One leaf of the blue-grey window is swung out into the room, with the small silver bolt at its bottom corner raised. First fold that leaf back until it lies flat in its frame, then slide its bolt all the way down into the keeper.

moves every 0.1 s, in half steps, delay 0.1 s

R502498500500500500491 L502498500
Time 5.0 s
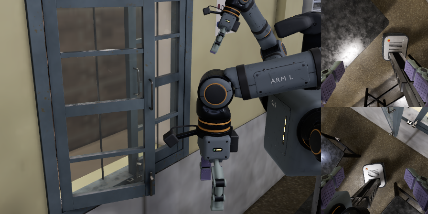C519 R548562589460590483510523597106e618569629 L526605417500600500493500600106e605532407

R492506496500502500500
R474516489500506502474
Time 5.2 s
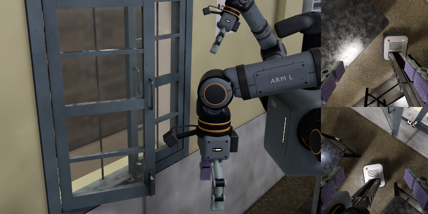C519 R548562589460590483510523597103e618569629 L526605417500600500493500600106e605532407

R451534482504510502500
R429554477506514500473
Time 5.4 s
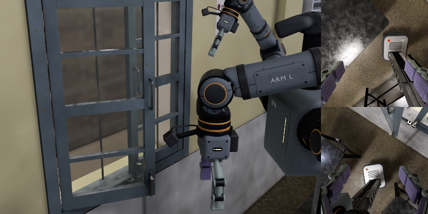C519 R546563588460590484511523597084e617569629 L526605417500600500493500600106e605532407

R415574478510512498500 L502500498
R409592482514508499473
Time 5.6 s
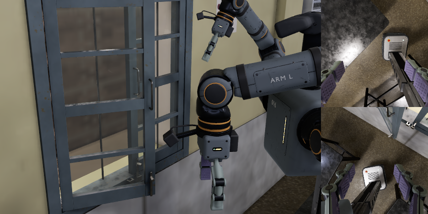C519 R540568587459590487515521597068e616568629 L526605417500600500493500600106e605532407

R410604488518500499500
R414612494520496499475
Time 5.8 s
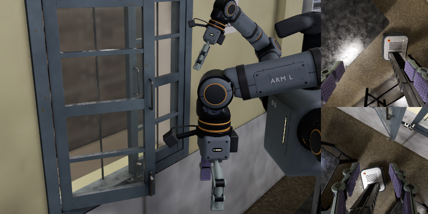C519 R533575585460591491517517597051e612567630 L526605416500600500493500600106e605532407

R420616497520490499500
R424618497520488499475e401586520
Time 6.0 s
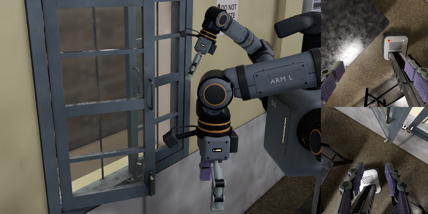C519 R526584585461592496516511598036e605570632 L526605416500600500493500600106e605532407

R428618495518486501500e399602514
R430618491516488505500e430578507
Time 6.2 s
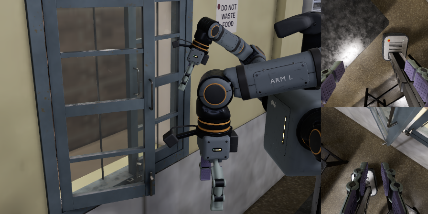C519 R519594585462593499513506599020e597575634 L526605417500600500493500600106e605532407

R432618489514490507483e456556502
R436618487512490510500e466554499
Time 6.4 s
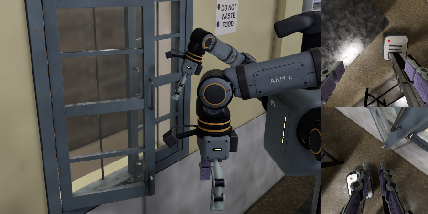C519 R513604584462592501509502600015e590583634 L525605417500600500493500600106e605532407

R439618483507492512500e450614490
R441620480505496516500e439678471
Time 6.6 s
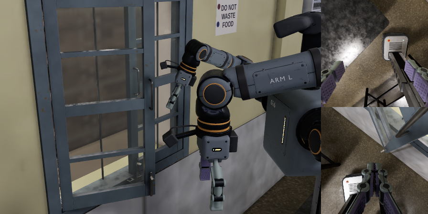C519 R508613583460591503507499600000e587586634 L526605417500600500493500600106e605532407

R441620478501504518500e444712452
R445620480499512518500
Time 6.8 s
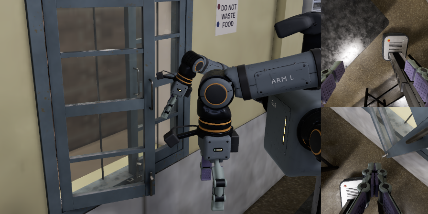C519 R503623581456590503505499600000e583598633 L526605416500600500493500600106e605532407

R453616480497518518500
R463610484495524518500
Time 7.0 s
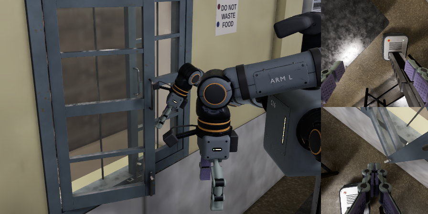C519 R498632580452587504508500600000e579615629 L525605417500600500493500600106e605532407

R472606489495528520500
R480602495497534518500
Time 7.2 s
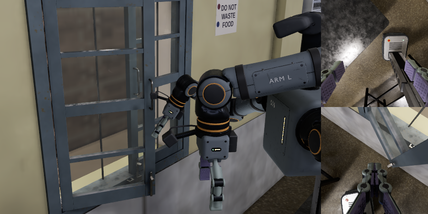C519 R494641578448585506514502599000e578629622 L525605417500600500493500600106e605532407

R488598501497538518500
R496596508499542516500
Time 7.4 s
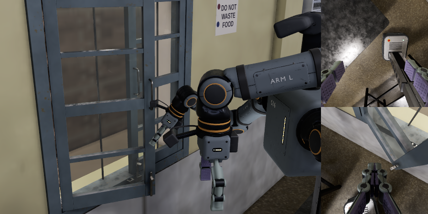C519 R492649578444583509523504597000e581640615 L526605417500600500493500600106e605532407

R501594512501544514500
R509590516505544514500
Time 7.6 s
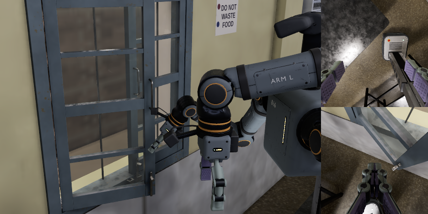C519 R492657578442580515533506594000e585650605 L526605417500600500493500600106e605532407

R515582521511544514500
R523574523515544515500
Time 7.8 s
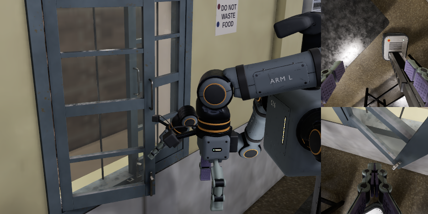C519 R492664579442578523544507590000e590658594 L526605417500600500493500600106e605532407

R525564521519540513500
R525552517522534511500
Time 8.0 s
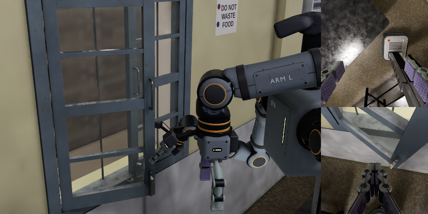C519 R493670581442575532554505584000e596663583 L526605416500600500493500600106e605532407

R519536513520524509500
R514520509
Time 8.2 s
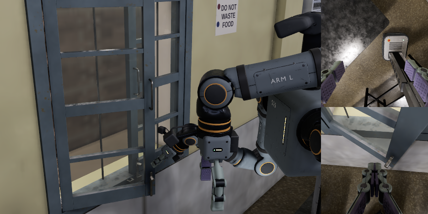C519 R495674583443571542561502579000e600665572 L526605416500600500493500600106e605532407

hold
hold
